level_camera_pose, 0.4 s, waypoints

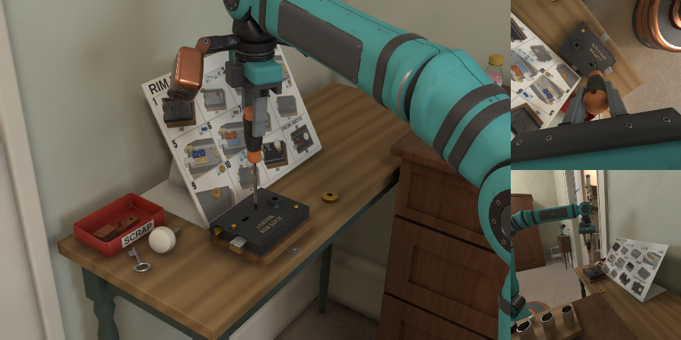R 1 474 980, 0 100 0, 40 0 -92, 31. Base. Camera 725, 0 50 87, 100 -1 0
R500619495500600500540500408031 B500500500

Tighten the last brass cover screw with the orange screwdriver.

R494620491500600500599500484000
